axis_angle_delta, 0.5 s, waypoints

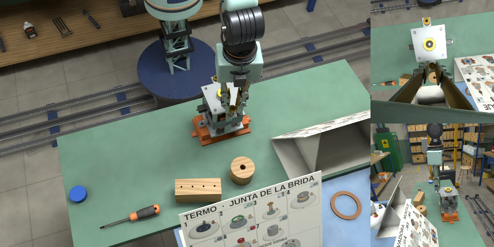R 880 -48 245, 0 0 -100, 26 97 0, 22. Base. Camera 1534 -377 1286, -52 14 -85, 30 95 -3

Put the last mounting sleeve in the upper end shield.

position: 0.0 0.0 -0.9; rotation: 0.67 -0.19 -0.71 0.4; gripper: 1.7
base: 0.0 0.0 0.0
